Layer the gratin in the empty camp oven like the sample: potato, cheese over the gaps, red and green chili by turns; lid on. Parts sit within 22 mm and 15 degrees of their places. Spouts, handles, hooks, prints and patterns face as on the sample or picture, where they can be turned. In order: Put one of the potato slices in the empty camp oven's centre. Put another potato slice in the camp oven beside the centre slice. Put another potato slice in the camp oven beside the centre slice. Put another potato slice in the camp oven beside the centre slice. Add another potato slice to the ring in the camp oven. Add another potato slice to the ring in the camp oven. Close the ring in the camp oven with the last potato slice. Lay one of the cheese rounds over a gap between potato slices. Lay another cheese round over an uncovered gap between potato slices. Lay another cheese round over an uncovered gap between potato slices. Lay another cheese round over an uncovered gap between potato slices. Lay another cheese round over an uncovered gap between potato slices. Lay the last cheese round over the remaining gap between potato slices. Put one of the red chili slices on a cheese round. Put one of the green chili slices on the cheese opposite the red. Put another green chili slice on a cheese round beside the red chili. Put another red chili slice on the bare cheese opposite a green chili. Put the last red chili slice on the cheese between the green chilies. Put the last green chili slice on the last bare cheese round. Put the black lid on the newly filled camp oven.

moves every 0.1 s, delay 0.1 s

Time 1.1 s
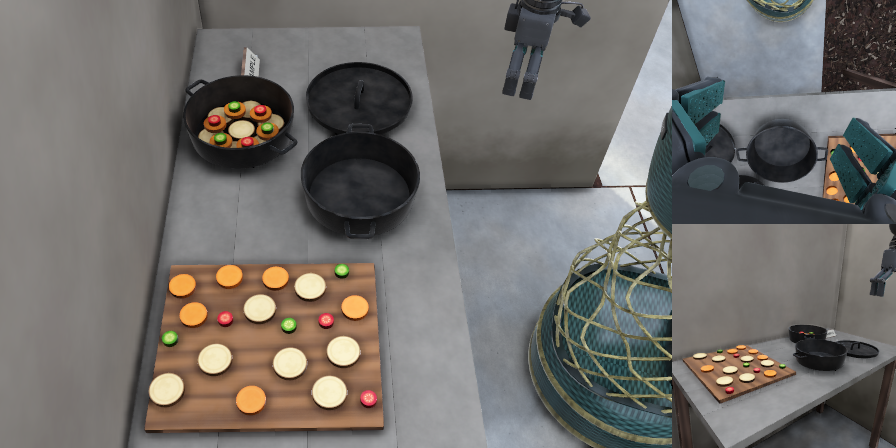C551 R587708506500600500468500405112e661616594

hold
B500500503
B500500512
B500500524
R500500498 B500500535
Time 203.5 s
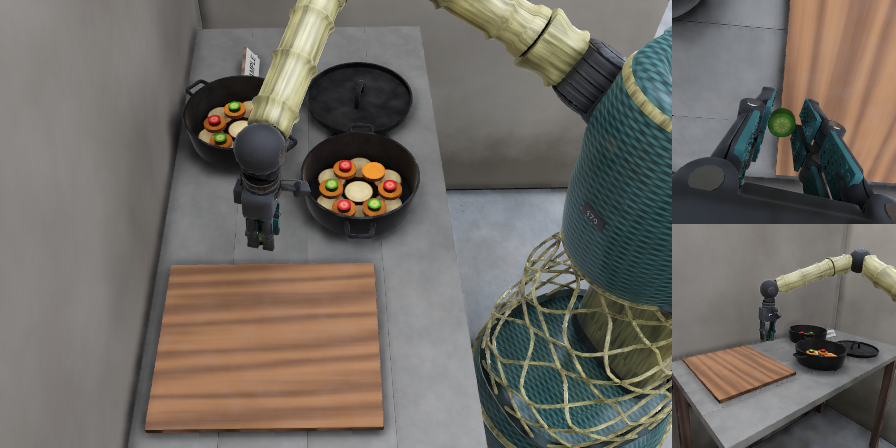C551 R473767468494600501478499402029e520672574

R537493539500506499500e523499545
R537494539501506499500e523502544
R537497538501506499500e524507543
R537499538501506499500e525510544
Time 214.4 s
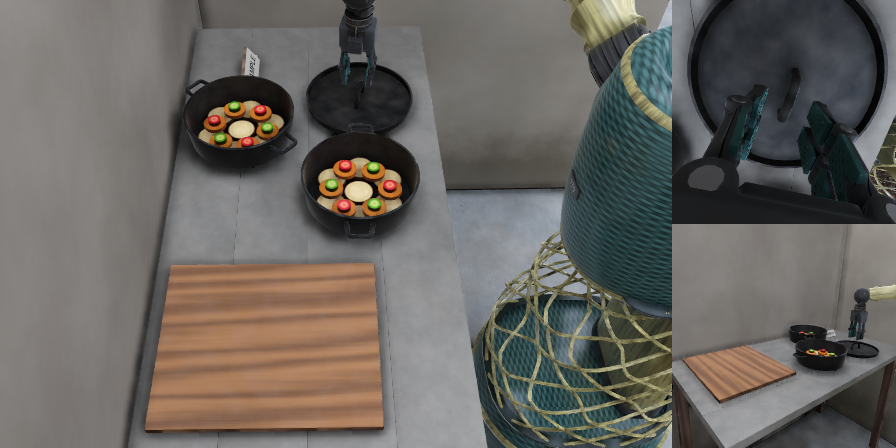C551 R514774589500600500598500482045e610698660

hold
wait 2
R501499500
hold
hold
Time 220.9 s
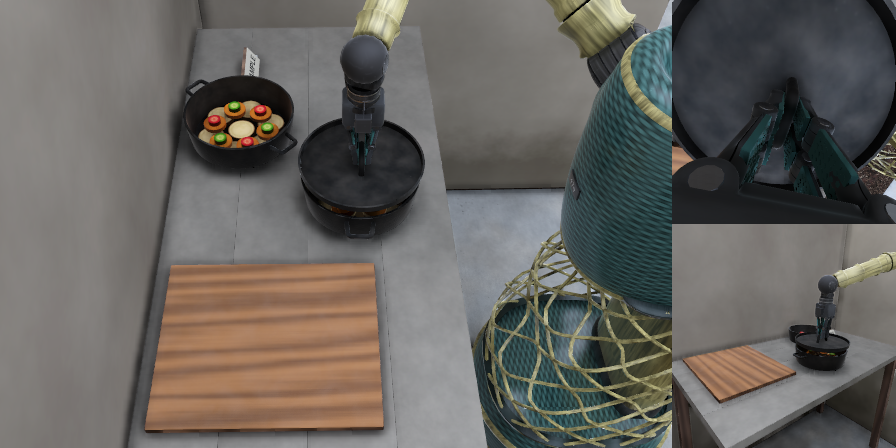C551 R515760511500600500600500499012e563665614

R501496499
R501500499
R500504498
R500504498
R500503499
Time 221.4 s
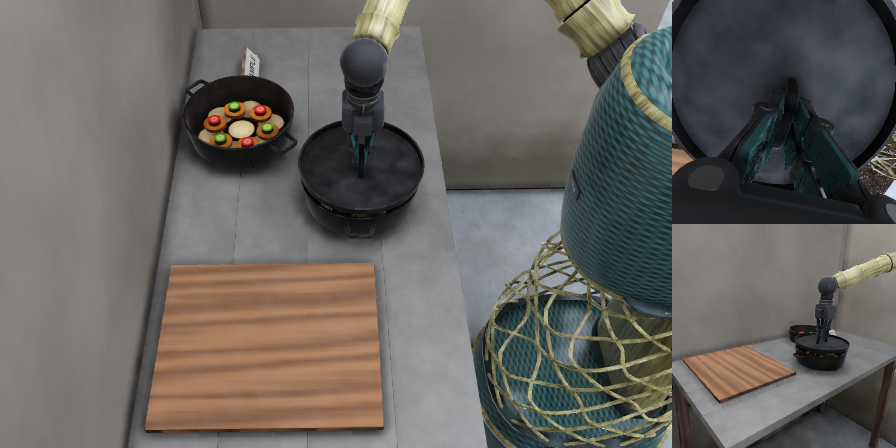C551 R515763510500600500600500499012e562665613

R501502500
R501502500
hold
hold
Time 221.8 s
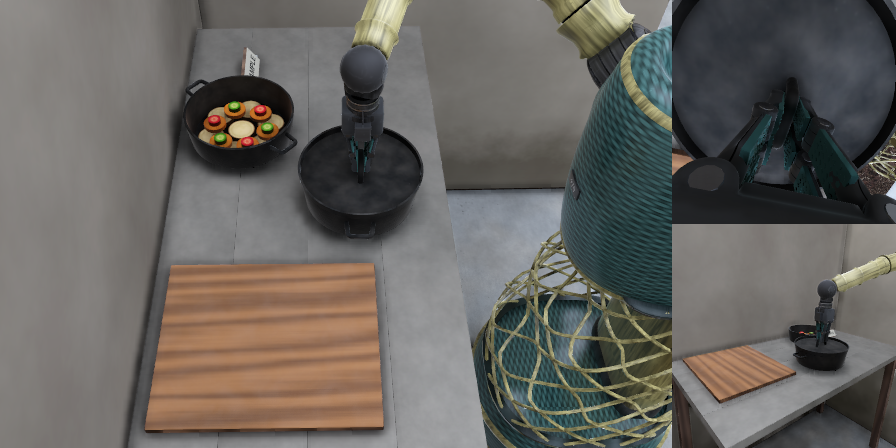C551 R515766510500600500600500499012e561666613

hold
R501500499500500500533
hold
hold
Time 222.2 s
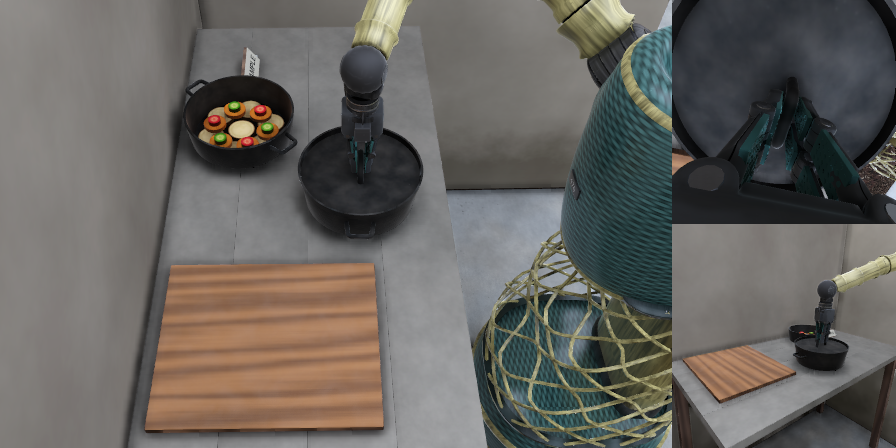C551 R515765510500600500600500499046e561666613

R500501500
hold
hold
R500495500
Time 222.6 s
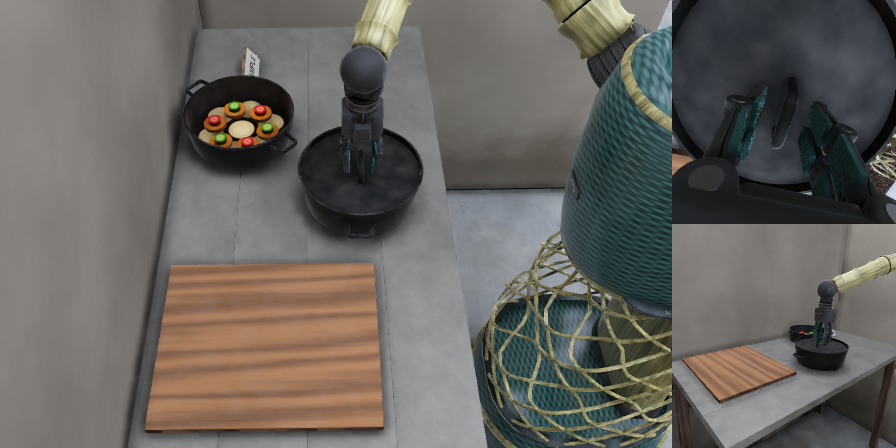C551 R515766510500600500600500499045e561666613

R500486500
R501475500e509491503
R502464499e512489504
R504461499e513487504
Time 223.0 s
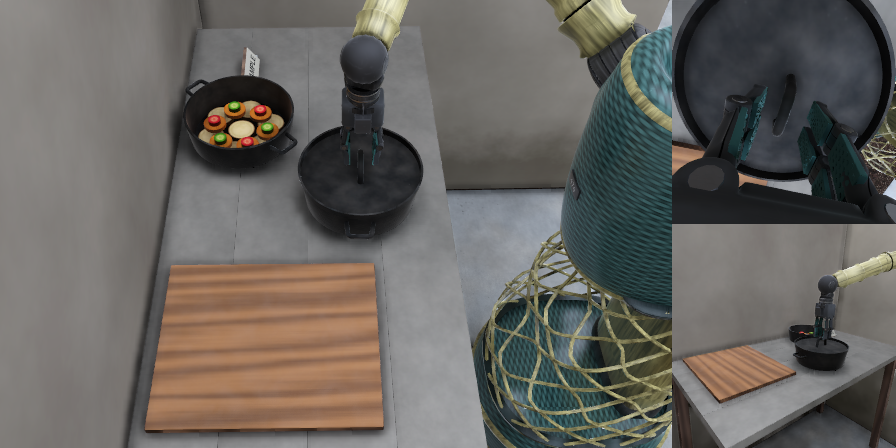C551 R515756510500600500600500499045e564663614

R507462498e513486503
R509467497e512488502
R510472497500500500500e511490502
R509476498
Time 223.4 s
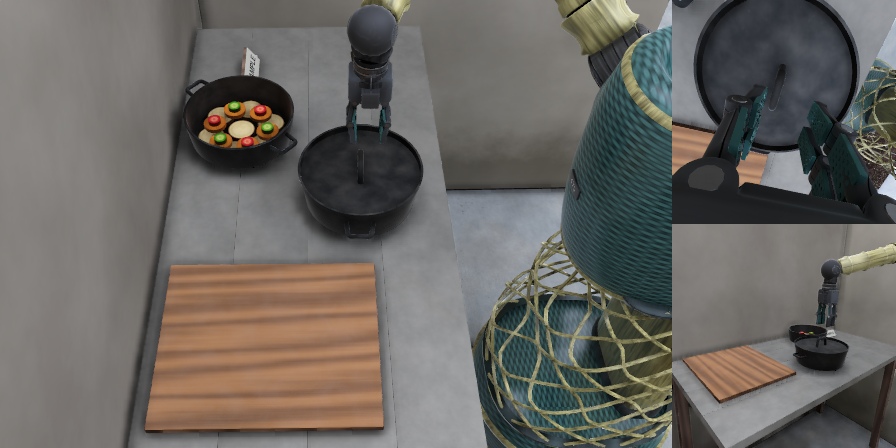C551 R520740509500600500600500499045e570658615

R508480499
R507485499
R505488498
R503492499
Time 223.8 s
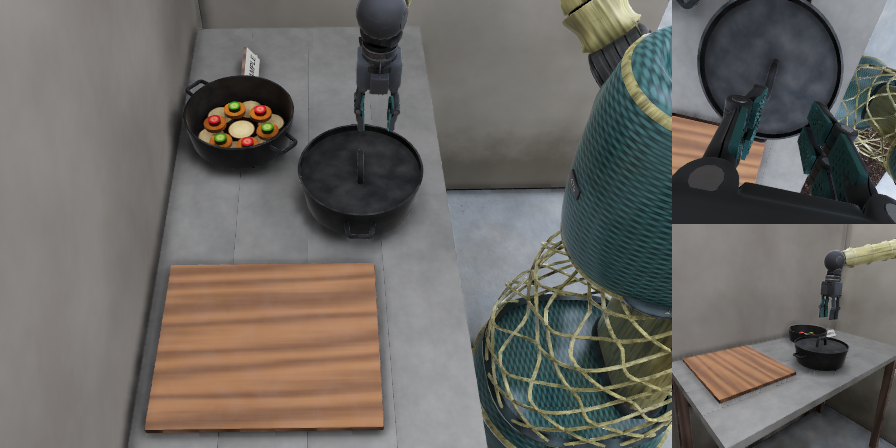C551 R522734509500600500600500499045e573654616

hold
hold
hold
hold
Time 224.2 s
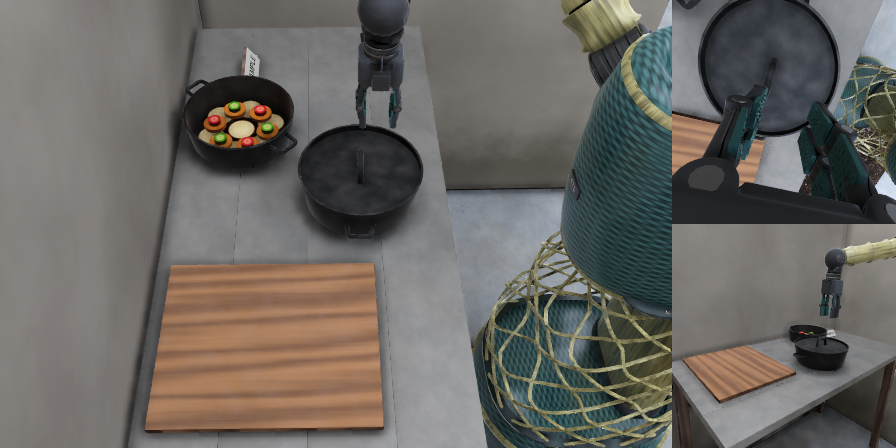C551 R522733509500600500600500499045e574654616

hold
hold
hold
hold
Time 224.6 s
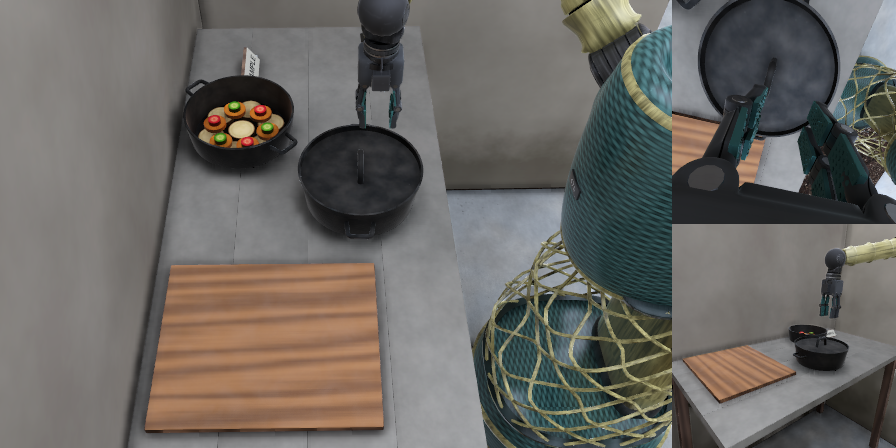C551 R522733509500600500600500499045e574654616

hold
hold
hold
hold
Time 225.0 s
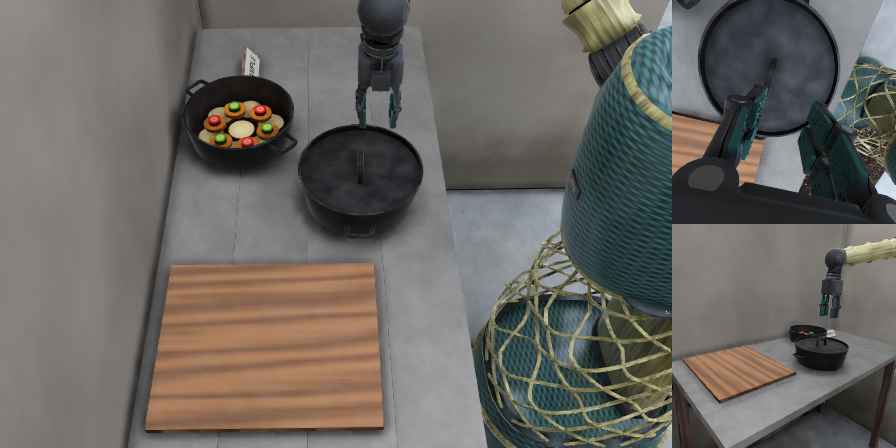C551 R522733509500600500600500499045e574654616

done
